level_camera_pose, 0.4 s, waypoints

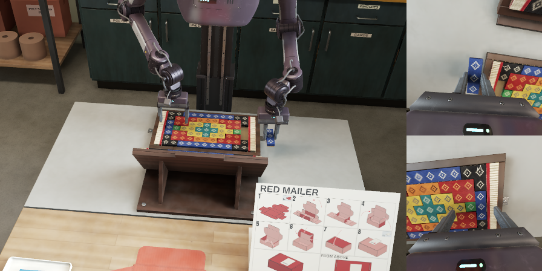R -90 1145 1434, 1 100 0, -100 1 8, 91. L 280 1137 1337, 1 100 -1, -100 1 2, 29. Base. Camera 1204, 2 65 76, 100 -2 0
R478786609501600500400501508091 L570784584501600499400501502029 B500500500

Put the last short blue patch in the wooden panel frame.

R454786610501600500400501508091 L552785600500600500400500506024
